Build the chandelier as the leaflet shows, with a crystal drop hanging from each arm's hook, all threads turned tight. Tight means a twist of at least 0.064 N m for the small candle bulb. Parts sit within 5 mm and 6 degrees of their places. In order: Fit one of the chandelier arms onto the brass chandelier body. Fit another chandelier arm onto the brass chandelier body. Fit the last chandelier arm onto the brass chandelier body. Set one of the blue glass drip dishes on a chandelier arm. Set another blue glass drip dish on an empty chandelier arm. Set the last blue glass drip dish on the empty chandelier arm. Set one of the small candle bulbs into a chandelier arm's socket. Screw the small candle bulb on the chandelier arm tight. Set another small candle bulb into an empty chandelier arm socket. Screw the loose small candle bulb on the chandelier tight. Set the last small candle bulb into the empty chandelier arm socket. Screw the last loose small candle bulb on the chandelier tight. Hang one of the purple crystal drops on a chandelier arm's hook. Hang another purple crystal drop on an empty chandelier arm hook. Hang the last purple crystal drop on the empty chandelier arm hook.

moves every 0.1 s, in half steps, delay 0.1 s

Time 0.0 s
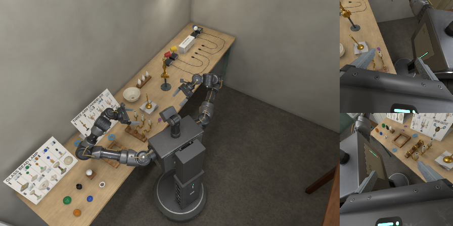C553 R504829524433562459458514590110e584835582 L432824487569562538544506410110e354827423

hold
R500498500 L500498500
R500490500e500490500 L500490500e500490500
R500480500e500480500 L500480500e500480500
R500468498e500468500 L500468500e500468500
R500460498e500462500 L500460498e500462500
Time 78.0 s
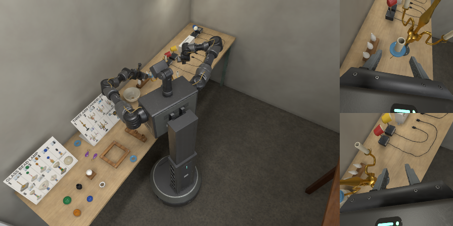C553 R518854663491577563599502512046e581776617 L436866630538567564586500449076e380802536

L419504416502478500500
L419508414502478500500
L417508414500478502500
L419508414498476502500
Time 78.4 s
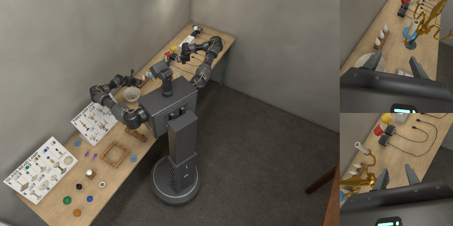C553 R518854663491577563599501512046e581776617 L420866614528566569593501462076e363803522

L421510414498478500500e445498418
L423514413500478500500e449500414
L421514411500478500500
L424516409498476500500
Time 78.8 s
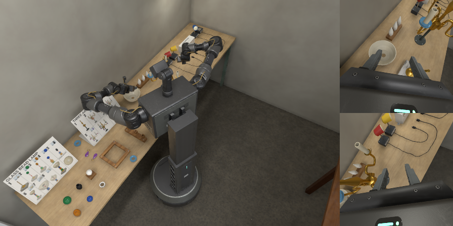C553 R518854663491577563599502512046e581776617 L404868596516567573597501478076e351803505

L424516409498476500500
L426518409498478500500
L426518409498478500500
L428520409496478499500e479500402
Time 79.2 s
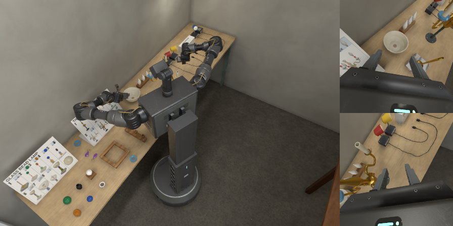C553 R518854663491577563599501512046e581776617 L389872578505568574600500494076e343805485

L426518407496476499500e484498399
L426518407498476500500e490498396
L426520405498476500500
L426518407498478500500
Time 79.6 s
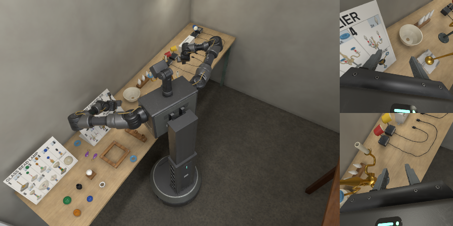C553 R518854663491577563599501512046e581776617 L372876557491569572599500512076e339805459

L428518407498478498500
L428518407498476498500
L426518405496476499500
L424518405496476499500
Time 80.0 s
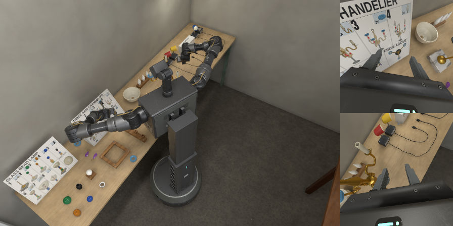C553 R518854662491577563599501512046e581776617 L357879538481570568596499528076e342805437

L426520405498476500500
L426520407498478500500
L426520407498478500500
L423520411498480500500
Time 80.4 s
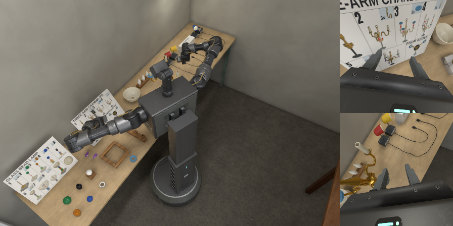C553 R518854662491577563599501512046e581776617 L344883522472571564591499541076e346803424

L423522413498482500500
L419526416498484500500
L416528420498486500500
L414530424498488500500
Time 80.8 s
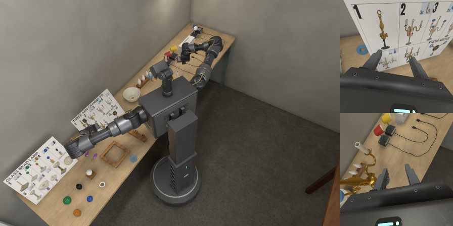C553 R518854662491577563599501512046e581776617 L325888503464572559585499553076e352799411

L413532428498490500500
L411534429500490500500
L412538433500492500500
L415544442500494500500
